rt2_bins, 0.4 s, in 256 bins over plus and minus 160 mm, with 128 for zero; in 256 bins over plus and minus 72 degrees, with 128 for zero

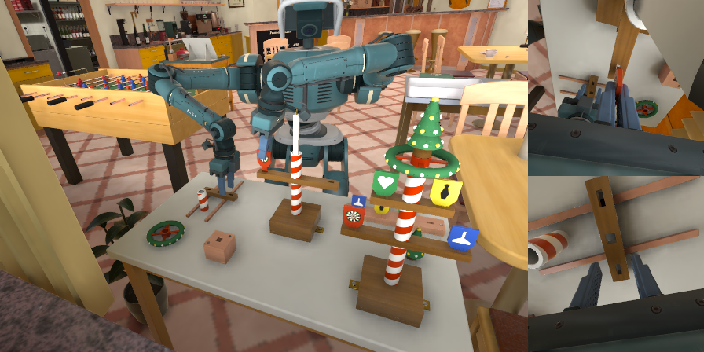R 373 -241 49, -1 -7 -100, -97 25 -1, 40. L 457 -89 221, -4 -20 -98, 98 -21 0, 5. Base. Camera 1142 64 550, -85 -19 -49, -19 98 -5

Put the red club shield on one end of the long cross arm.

0 128 128 128 128 128 128 161 128 126 118 133 127 128 254 128 128 128
